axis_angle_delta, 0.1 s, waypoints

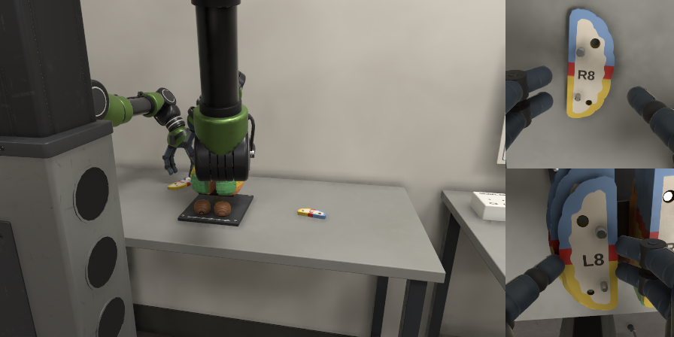R 477 -57 144, 1 -1 -100, 0 -100 1, 40, tips 0 -29 145, 12 28 146, -12 28 146. L 622 79 50, 0 1 -100, -31 -95 -1, 60, tips 0 39 146, 12 -38 147, -12 -37 146. Base. Camera -474 -390 452, 93 19 -32, 20 -98 0

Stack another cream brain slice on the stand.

right position: 0.0 0.0 -0.1; rotation: -0.01 -0.94 0.33 0.3; gripper: 2.6; thumb: 0.0 0.1 0.0; index: 0.0 0.0 0.1; middle: 0.0 0.0 0.1
left position: 0.0 0.1 -1.5; rotation: -0.77 0.26 0.59 0.6; thumb: 0.0 0.0 0.0; index: 0.0 0.1 0.0; middle: 0.0 0.1 0.0
base: 0.0 0.0 0.0
